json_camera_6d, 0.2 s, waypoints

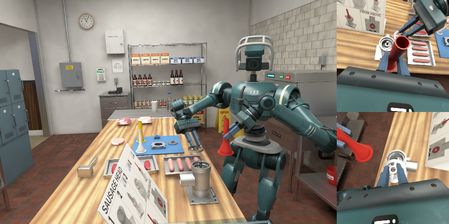R 119 144 1005, 34 81 -47, -90 13 -42, 21. L 245 100 958, -73 66 17, 4 -20 98, 22. Base. Camera 567, -3 -98 -21
{"right": {"position": [0.119, 0.144, 1.005], "rotation": [0.278, -0.565, -0.777, -0.900, 0.129, -0.416], "gripper": 0.021}, "left": {"position": [0.245, 0.100, 0.958], "rotation": [-0.684, -0.719, -0.122, 0.041, -0.205, 0.978], "gripper": 0.022}, "base": [0.000, 0.000, 0.000]}

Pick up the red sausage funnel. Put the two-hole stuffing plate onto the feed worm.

{"right": {"position": [0.124, 0.152, 0.991], "rotation": [0.278, -0.566, -0.776, -0.900, 0.129, -0.416], "gripper": 0.011}, "left": {"position": [0.246, 0.100, 0.958], "rotation": [-0.684, -0.720, -0.122, 0.041, -0.205, 0.978], "gripper": 0.012}, "base": [0.000, 0.000, 0.000]}
